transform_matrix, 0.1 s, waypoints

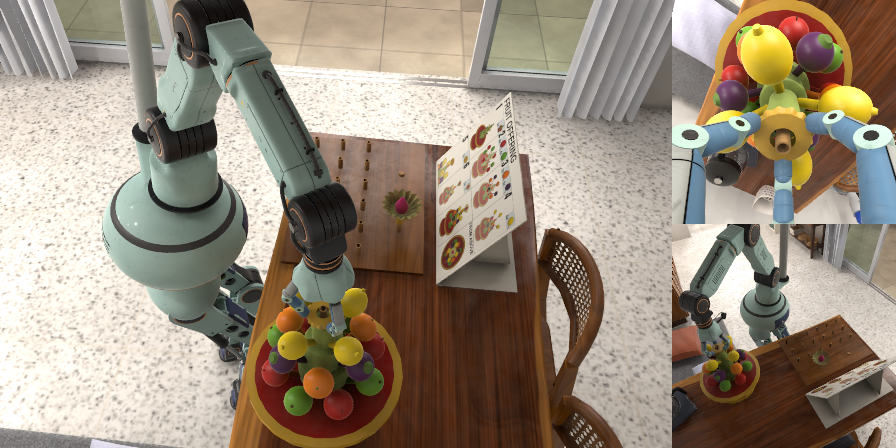R 131 -498 1112, 0 0 -100, 93 -38 0, 45, tips 0 -32 146, 26 15 146, -26 14 145. Base. Camera -29 -1016 1997, 21 60 -77, 95 -32 1
matrix: 0.376 0.927 0.000 0.131 0.927 -0.376 0.001 -0.498 0.001 -0.001 -1.000 1.112; gripper: 0.045; thumb: 0.000 -0.032 0.146; index: 0.026 0.015 0.146; middle: -0.026 0.014 0.145
base: 0.000 0.000 0.000

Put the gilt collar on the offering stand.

matrix: 0.378 0.926 0.002 0.131 0.926 -0.378 -0.002 -0.498 -0.001 0.003 -1.000 1.100; gripper: 0.031; thumb: 0.000 -0.014 0.140; index: 0.007 0.001 0.137; middle: -0.008 0.001 0.137
